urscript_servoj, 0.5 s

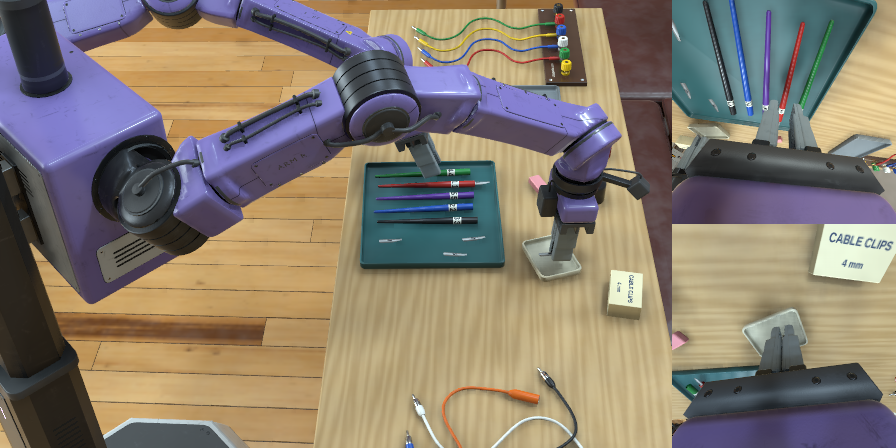R joints 124 27 -4 63 9 -73 -142, 571 -472 35, -5 4 -100, -60 -80 0, 6. L joints 106 -22 56 50 -41 -62 37, 557 -206 54, 25 -24 -94, 69 72 0, 19. Torso joints 711. Camera -335 -1138 1074, 45 60 -66, 77 -64 -6
servoj([2.1597, 0.4744, -0.0728, 1.0939, 0.1531, -1.2737, -2.4736]) # right
rq_move(240) # right
servoj([1.8539, -0.3810, 0.9790, 0.8650, -0.7232, -1.0742, 0.6376]) # left
rq_move(204) # left
set_torso([0.711])

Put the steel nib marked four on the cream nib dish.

servoj([2.1382, 0.4748, -0.0665, 1.0861, 0.1512, -1.2600, -2.4787]) # right
rq_move(254) # right
servoj([1.8480, -0.3814, 0.9863, 0.8583, -0.7286, -1.0805, 0.6378]) # left
